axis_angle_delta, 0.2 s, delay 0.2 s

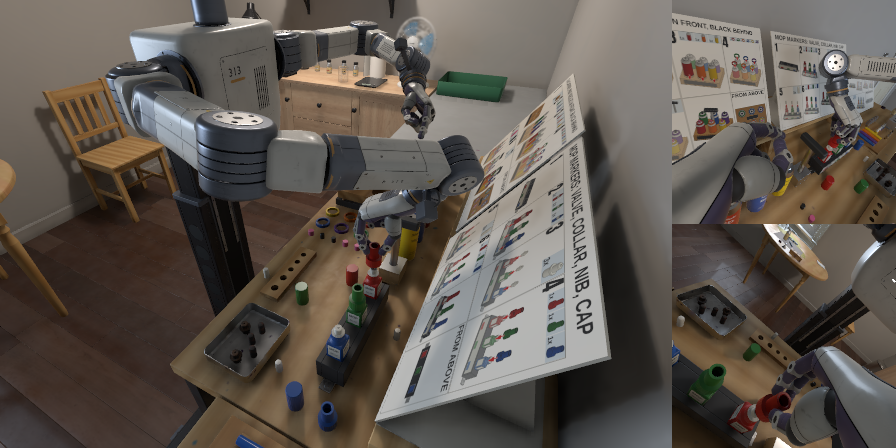R 519 -153 168, -3 1 -100, -100 -8 3, 12, tips 15 33 124, 24 60 126, 6 60 125, -10 42 57, -22 42 51. L 456 154 285, -26 -72 -64, -94 34 0, 0, tips 33 -78 95, 28 -110 121, 5 -40 64, -9 -38 59, -22 -37 55. Base. Camera 684 -635 601, -37 71 -60, 89 46 -1

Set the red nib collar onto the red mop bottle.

right position: 0.3 -0.4 -0.1; rotation: -0.44 -0.21 0.88 2.1; gripper: 0.0; thumb: 0.2 1.6 -0.6; index: -0.2 -0.9 -0.3; middle: 0.0 -0.8 -0.4; ring: 0.0 0.0 0.0; little: 0.1 0.0 0.0
left position: 0.0 -0.1 -0.1; thumb: 0.0 0.0 0.0; index: 0.0 0.0 0.0; middle: 0.0 0.0 0.0; ring: 0.0 0.0 -0.1; little: 0.0 0.0 0.0
base: 0.0 0.0 0.0
